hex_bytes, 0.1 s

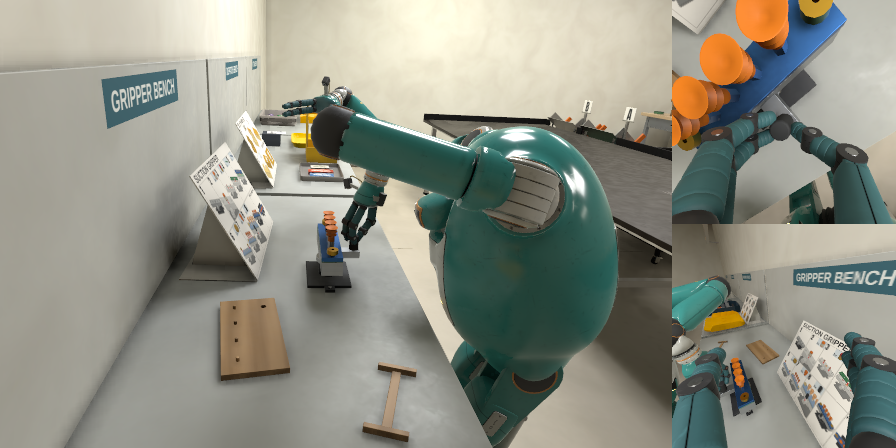R -68 158 1318, -41 13 -90, -91 -3 41, 126, tips 0 -75 146, 12 74 147, -12 74 147. L 72 426 1060, -25 97 -2, 63 18 76, 15, tips 0 15 144, 12 -17 147, -12 -17 146. Base. Camera 536, 2 35 94, 100 -5 0

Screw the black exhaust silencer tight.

8008008008008008000008008008008008008008008008007FC8057F47FD7FCA8CFF5800800800800800800800800800800800800
